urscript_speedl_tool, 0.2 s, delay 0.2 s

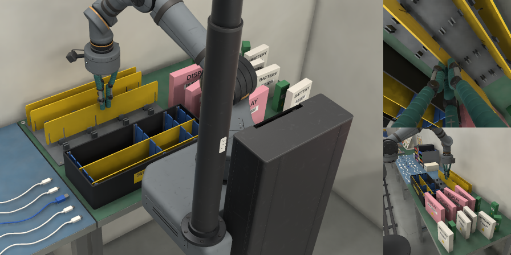R -199 1097 1408, 0 100 0, -61 0 80, 7. Base. Camera 1187, 4 64 77, 100 -6 0

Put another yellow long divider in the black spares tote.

speedl(in_tool([0.004, -0.086, -0.123, 0.03, -0.01, -0.97]), a=5)
rq_move(255)
set_base([0.000, 0.000, 0.00])
